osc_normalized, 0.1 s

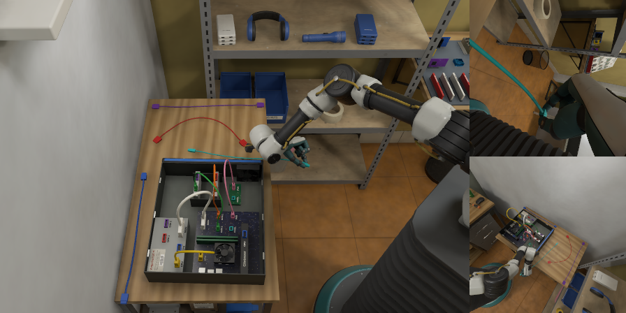R 5 -550 63, -14 71 -69, -94 -31 -12, 0, tips 14 37 124, 16 60 125, 6 44 65, -10 42 58, -21 41 53. Base. Camera 748 -126 1215, -41 -43 -81, -72 69 0

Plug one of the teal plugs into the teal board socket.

[0.000, 0.000, 0.000, 0.000, 0.000, 0.000, 1.00, 0.000, 0.000, 0.000, 0.000, 0.000, 0.000, 0.000, 0.000, 0.000, 0.000, 0.000, 0.000, 0.000, 0.000, 0.000, 0.011, 0.043, -0.010]
